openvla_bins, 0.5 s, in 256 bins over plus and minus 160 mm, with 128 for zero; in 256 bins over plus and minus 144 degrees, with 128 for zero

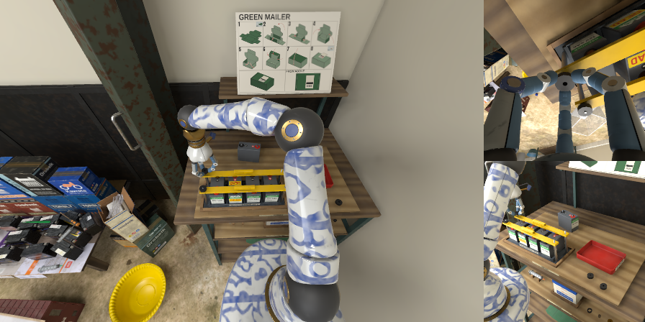R -153 37 712, 1 67 74, 55 62 -56, 21, tips 0 -18 145, 17 9 146, -15 10 145. Base. Camera 1549, 0 -67 -74

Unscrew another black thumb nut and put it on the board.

127 118 117 128 128 128 11 128 124 130 131 131 130 123 130 131 128 128 128
